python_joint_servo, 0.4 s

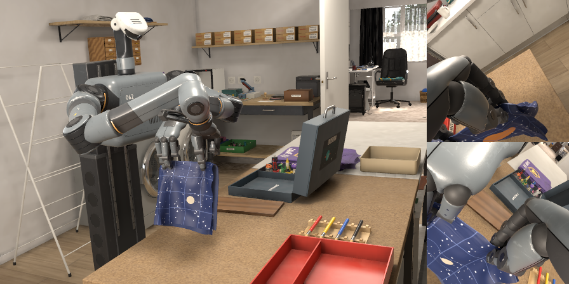R joints 58 53 -31 83 108 -103 -67, 578 -230 224, -1 -1 -100, -37 93 0, 0, tips 17 37 123, 24 52 125, 6 49 123, -14 43 56. L joints 73 11 -58 96 58 -72 24, 473 -272 224, 0 1 -100, -38 92 1, 0, tips 15 -36 124, 24 -52 125, 6 -52 125, -14 -43 56. Torso joints 638. Base. Camera 1438 -1217 546, -63 75 -19, 77 63 -5
right.servo_j([1.018, 0.917, -0.546, 1.455, 1.886, -1.806, -1.178])
right.gripper.move(0.000)
right.move_thumb(0.017, 0.037, 0.123)
right.move_index(0.024, 0.052, 0.125)
right.move_middle(0.006, 0.049, 0.123)
right.move_ring(-0.014, 0.043, 0.056)
left.servo_j([1.282, 0.200, -1.013, 1.671, 1.019, -1.254, 0.422])
left.gripper.move(0.000)
left.move_thumb(0.015, -0.036, 0.124)
left.move_index(0.024, -0.052, 0.125)
left.move_middle(0.006, -0.052, 0.125)
left.move_ring(-0.014, -0.043, 0.056)
torso.move(0.638)
base.move(0.000, 0.000, 0.000)

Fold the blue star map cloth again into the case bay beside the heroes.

right.servo_j([1.022, 0.912, -0.549, 1.450, 1.883, -1.806, -1.179])
right.move_thumb(0.021, 0.070, 0.108)
right.move_index(0.022, 0.032, 0.116)
right.move_middle(0.006, 0.036, 0.115)
right.move_ring(-0.013, 0.042, 0.056)
left.servo_j([1.281, 0.203, -1.010, 1.673, 1.020, -1.255, 0.421])
left.move_thumb(0.021, -0.070, 0.108)
left.move_index(0.023, -0.034, 0.117)
left.move_middle(0.006, -0.037, 0.116)
left.move_ring(-0.013, -0.042, 0.056)
base.move(-0.044, -0.004, 0.205)
